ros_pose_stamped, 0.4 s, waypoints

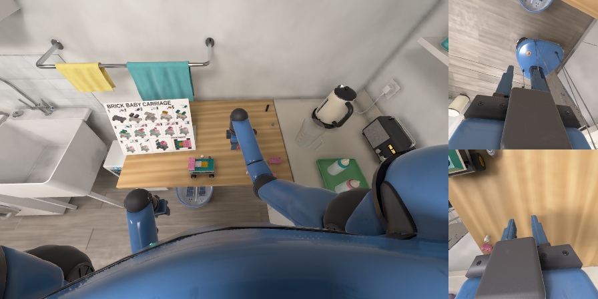R 563 -143 81, 0 7 -100, 99 -11 0, 34. L 265 234 91, 0 0 -100, 0 -100 0, 40. Base. Head -10 59. Camera 97 -12 833, 51 -9 -86, -17 -99 0
right_pose: {position: {x: 0.5629, y: -0.1429, z: 0.0812}, orientation: {x: -0.746, y: -0.665, z: -0.024, w: 0.025}}
right_gripper: {position: 0.0336}
left_pose: {position: {x: 0.2646, y: 0.2340, z: 0.0910}, orientation: {x: 1.000, y: 0.001, z: 0.000, w: 0.000}}
left_gripper: {position: 0.0404}
base: {forward: 0.0000, left: 0.0000, turn_left: 0.000}
head: {pan: -0.173, tilt: 1.031}

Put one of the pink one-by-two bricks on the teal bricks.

right_pose: {position: {x: 0.5801, y: -0.1922, z: 0.0526}, orientation: {x: -0.743, y: -0.668, z: -0.030, w: 0.027}}
left_pose: {position: {x: 0.2647, y: 0.2339, z: 0.0909}, orientation: {x: 1.000, y: 0.001, z: 0.000, w: 0.000}}
base: {forward: 0.0001, left: -0.0001, turn_left: -0.001}
head: {pan: -0.175, tilt: 1.031}
